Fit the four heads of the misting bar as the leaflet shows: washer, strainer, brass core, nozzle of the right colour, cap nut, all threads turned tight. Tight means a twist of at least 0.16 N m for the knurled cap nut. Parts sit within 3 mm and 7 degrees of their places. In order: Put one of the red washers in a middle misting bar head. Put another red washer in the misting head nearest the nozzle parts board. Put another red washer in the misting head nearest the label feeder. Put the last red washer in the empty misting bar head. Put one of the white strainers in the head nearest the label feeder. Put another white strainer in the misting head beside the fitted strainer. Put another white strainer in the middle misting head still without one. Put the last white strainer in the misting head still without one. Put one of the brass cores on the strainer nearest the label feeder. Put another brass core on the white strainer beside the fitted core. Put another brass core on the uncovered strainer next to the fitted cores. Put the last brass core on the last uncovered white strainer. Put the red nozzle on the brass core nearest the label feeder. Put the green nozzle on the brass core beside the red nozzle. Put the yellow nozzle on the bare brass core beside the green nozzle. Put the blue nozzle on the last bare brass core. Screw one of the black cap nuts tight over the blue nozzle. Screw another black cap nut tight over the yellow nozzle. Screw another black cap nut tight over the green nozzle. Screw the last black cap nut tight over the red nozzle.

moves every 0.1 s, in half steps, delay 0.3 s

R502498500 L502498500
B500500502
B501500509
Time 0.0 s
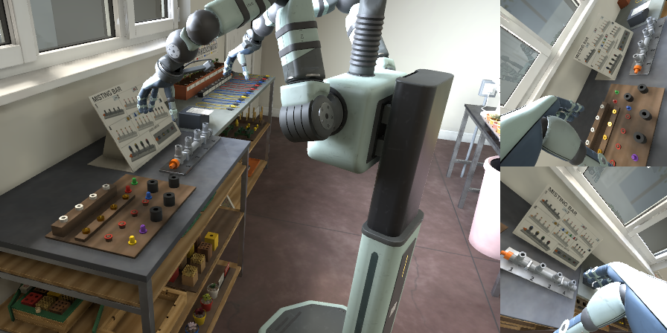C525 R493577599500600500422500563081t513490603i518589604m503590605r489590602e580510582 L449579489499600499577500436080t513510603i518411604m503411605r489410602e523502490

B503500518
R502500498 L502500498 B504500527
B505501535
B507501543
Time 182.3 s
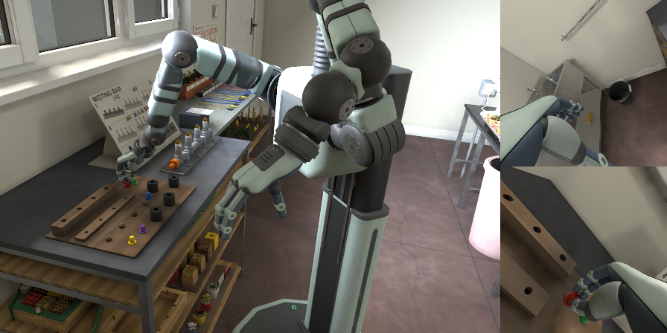C525 R410650535496600501406496534005t512530604i520551606m505546605r492534552e461541508 L505579372500600499591500541080t513510603i518411604m503411605r489410602e537502439

R542462593500506500500
R542466593500506500500
R542466593500506500500
R544468593500506500500
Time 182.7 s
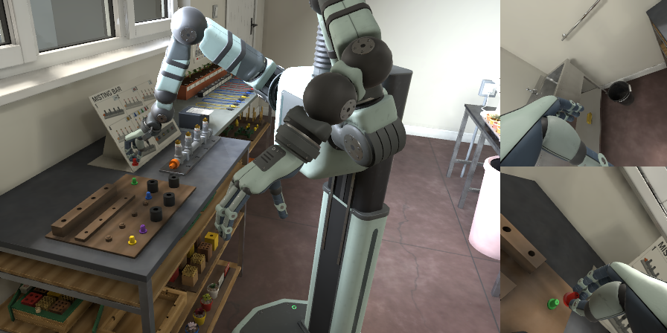C525 R415636548496600502407495537005t512530604i520551606m505546605r492534551e465528517 L505579372500600499591500541080t513510603i518411604m503411605r489410602e537502439

R544470595500506500500
R544474595500508500500
R544476597500508500500
R544480597500506500500
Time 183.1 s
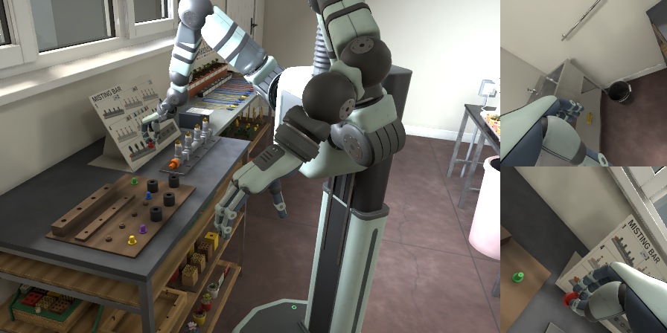C525 R424629569496600502409495541005t512530604i520551606m505546605r492534551e468521534 L505579372500600499591500541080t513510603i518411604m503411605r489410602e537502439

R544484597500506500500
R544488595500506500500
R544488597500506500500
R544488597502508500500e514514555
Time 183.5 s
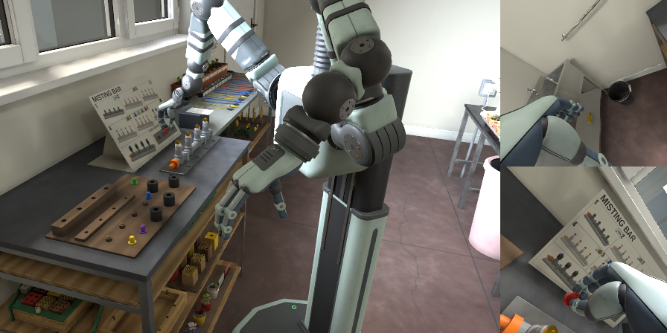C525 R433624590496600502411495546005t512530604i520551606m505546605r492534551e474517551 L505579372500600499591500541080t513510603i518411604m503411605r489410602e537502438

R546490597502508500500e497524542
R544490597500506500500e497530542
R544490597500506500500e498536544
R544490595500506500500t502504499m500500501r500501499e504534548
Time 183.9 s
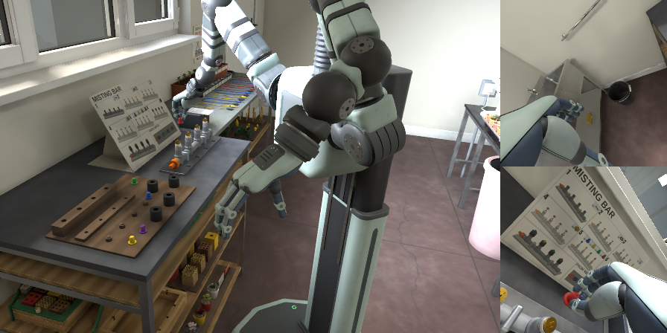C525 R443621612496600502414496550005t512530604i520551606m505546605r492534551e479518565 L505579372500600499591500541080t513510603i518411604m503411605r489410602e537502438

R544490595502506500500e508536552
R541490585502506502500e508538546
R536494573500506500500e511536543
R526508554500504500500e507538538
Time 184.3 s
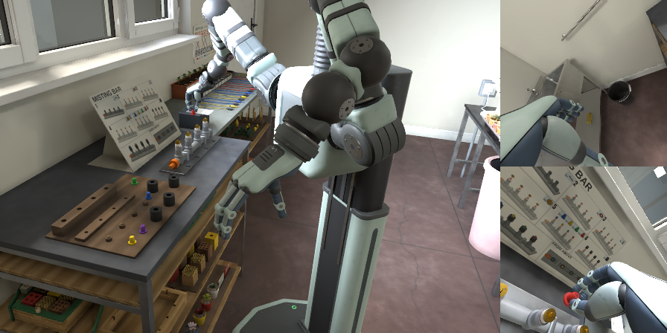C525 R452620634497600502416496554005t512530604i520551606m505546605r492534551e479525576 L505579372500600499591500541080t513510603i518411604m503411605r489410602e537502438

R519520537e498540528
R512524519
R504518506500502500500
R504510500
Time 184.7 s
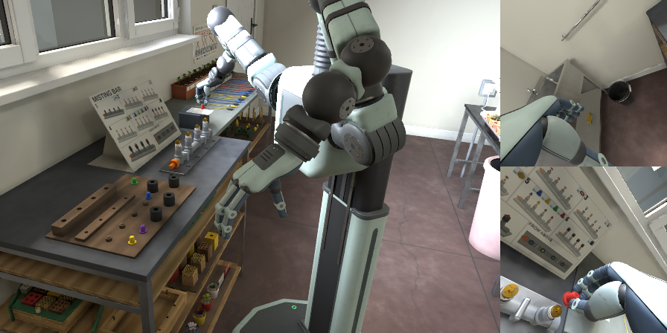C525 R459620650497600502418496558006t513530604i520551606m505546606r492535551e481534585 L505579372500600499591500541080t513510603i518411604m503411605r489410602e537502438

hold
hold
hold
R502506500
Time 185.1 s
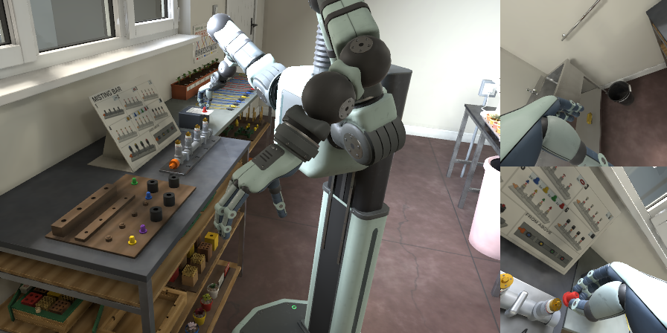C525 R460624653497600502419496558006t513530604i520551606m505546606r492535551e481538588 L505579372500600499591500541080t513510603i518411604m503411605r489410602e537502438

R502514500
R502522500
R504524500
R504522500
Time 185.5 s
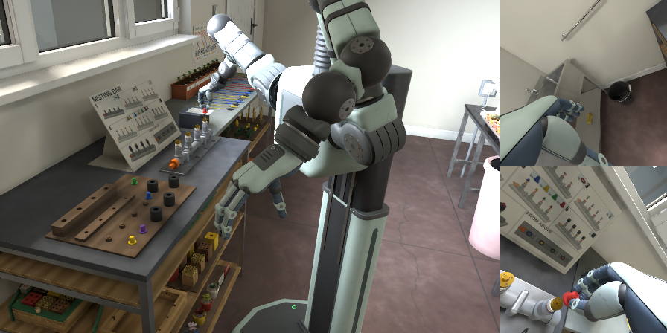C525 R460625653497600502419496558006t513530604i520551606m505546606r492535551e481538588 L505579372500600499591500541080t513510603i518411604m503411605r489410602e537502438

R502516498
R504512498
R504508498
hold
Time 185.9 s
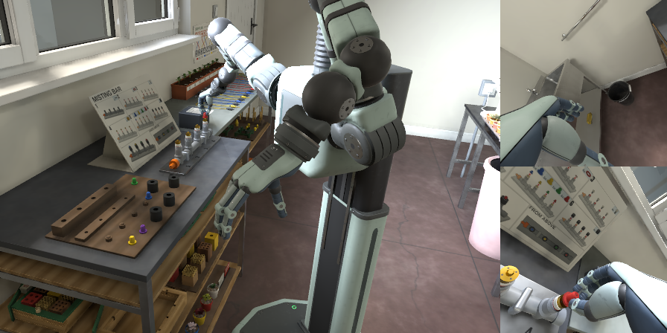C525 R460631653497600502419496558006t513530604i520551606m505546606r492535551e481541590 L505579372500600499591500541080t513510603i518411604m503411605r489410602e537502438

R502500500
hold
hold
R502500500500498500500t501503499i500497499m500499499
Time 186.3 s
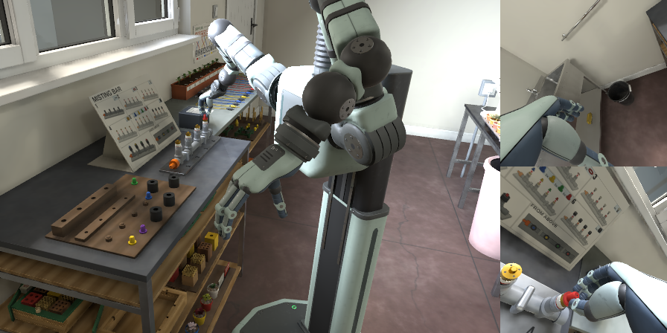C525 R460632653497600502419496558005t513530604i520551606m505546606r492535551e481542591 L505579372500600499591500541080t513510603i518411604m503411605r489410602e537502438

R502500498500496500500t500501500i500499500m500499500
Rt500499500i500501500m500501500
R502500500
Rt500499500i500501500m500502500
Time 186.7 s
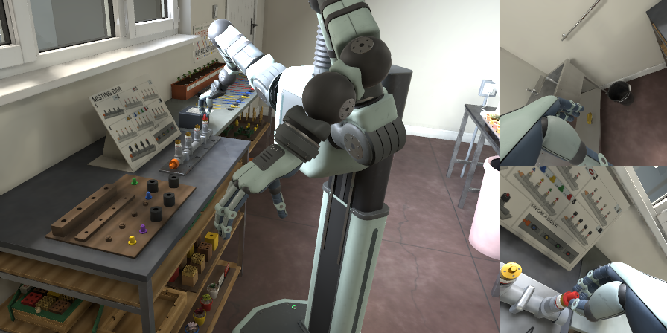C525 R460632653497600502418496558005t513530604i520551606m505545605r492535551e481542591 L505579372500600499591500541080t513510603i518411604m503411605r489410602e537502438

Rt500499500i500501500m500502500
Rt500497500i500503500m500504500
Rt500494500i500506500m500509500r500500501
Rt500492500i500508500m500511500r500499503
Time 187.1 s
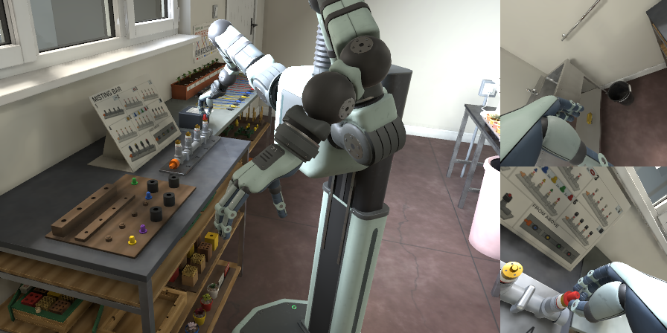C525 R460632653497600502418496557008t513529605i520552606m505547605r492535551e481543591 L505579372500600499591500541080t513510603i518411604m503411605r489410602e537502438

Ri500505500r500499504
Ri500501500
Rr500500502
R502494500
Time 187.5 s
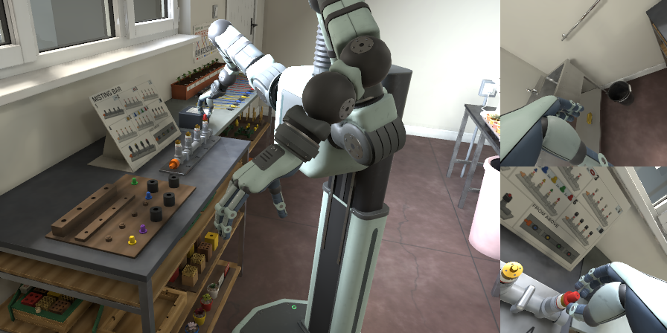C525 R460632653497600502418496557023t513522605i520559606m505556605r492534552e481543591 L505579372500600499591500541080t513510603i518411604m503411605r489410602e537502438

R502484500t500497500i500502500m500503500
R502470494
R494454480500496502500
R485450461500492502500
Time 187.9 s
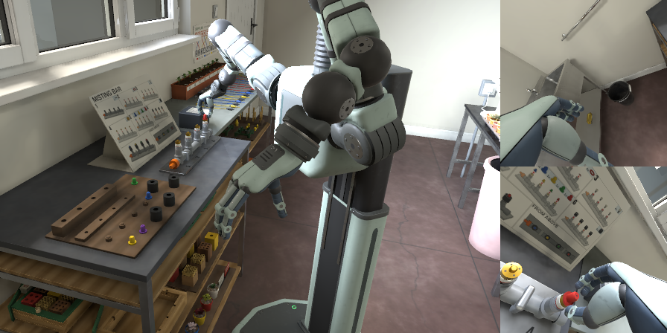C525 R460632653497600502418496557026t513520605i520559606m505559605r492534555e481543591 L505579372500600499591500541080t513510603i518411604m503411605r489410602e537502438

R473468434500488500500t500499500
R461492415500486500500
R456502407500484500500
R458504407500482500500
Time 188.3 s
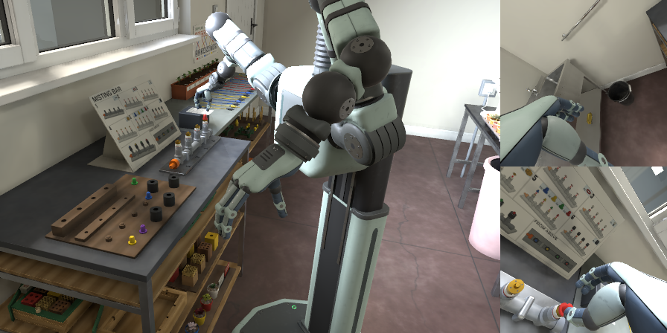C525 R458623647496600503416495554031t512518605i520561606m505562605r492534555e479537586 L505579372500600499591500541080t513510603i518411604m503411605r489410602e537502438

R458506407500482500500
R458506407498484500500
R458504407498484500500
R458504407500482500500
